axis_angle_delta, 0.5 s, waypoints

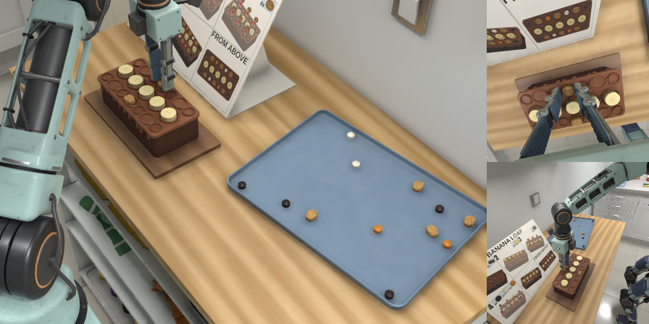R 490 410 109, 1 0 -100, 2 -100 0, 29. Base. Camera -61 -625 1066, 41 56 -72, 81 -59 0

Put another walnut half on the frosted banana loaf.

position: 0.9 -5.2 3.5; rotation: 0.01 -0.02 -1.00 8.1; gripper: 3.7
base: 0.0 0.0 0.0
